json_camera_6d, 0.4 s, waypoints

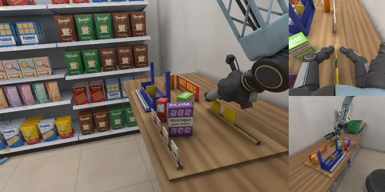R 276 5 610, -4 23 97, 98 -16 8, 14, tips 0 -19 176, 30 125 157, 0 18 178, -30 124 157. Camera 1126, -7 -93 -36
{"arm": {"position": [0.276, 0.005, 0.610], "rotation": [-0.172, -0.960, 0.222, 0.984, -0.157, 0.083], "gripper": 0.014, "thumb": [0.000, -0.019, 0.176], "index": [0.030, 0.125, 0.157], "middle": [0.000, 0.018, 0.178], "ring": [-0.030, 0.124, 0.157]}}

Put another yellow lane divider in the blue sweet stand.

{"arm": {"position": [0.277, 0.022, 0.616], "rotation": [-0.172, -0.960, 0.222, 0.984, -0.158, 0.081], "gripper": 0.019, "thumb": [0.000, -0.022, 0.176], "index": [0.030, 0.125, 0.157], "middle": [0.000, 0.020, 0.178], "ring": [-0.030, 0.124, 0.158]}}
